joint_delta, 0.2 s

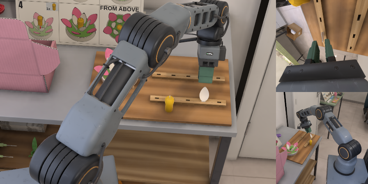R joints 46 57 64 -13 84 63, 390 -400 96, -44 12 -89, 86 -22 -45, 18. Torso joints 496. Camera -421 -69 1069, 63 -10 -77, -17 -99 0

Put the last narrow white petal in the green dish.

R502504502496493501500
